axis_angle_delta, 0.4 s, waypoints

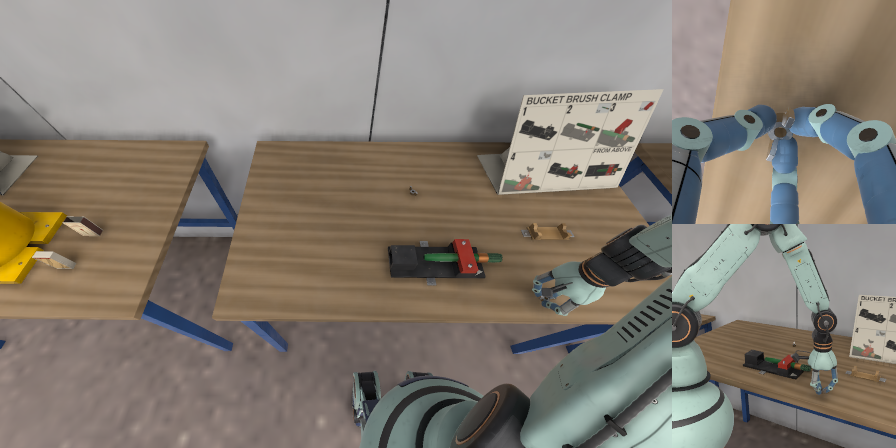R 253 -327 30, 0 -1 -100, 98 -22 0, 11, tips 0 -15 147, 10 6 146, -12 8 146. Base. Camera 42 210 698, 54 0 -84, 0 -100 0

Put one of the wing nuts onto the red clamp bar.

position: 1.0 2.8 4.7; rotation: 0.01 0.00 1.00 35.8; gripper: 0.0; thumb: 0.0 1.1 -0.5; index: -1.1 -0.5 -0.6; middle: 1.3 -0.9 -0.8
base: 0.0 0.0 0.0
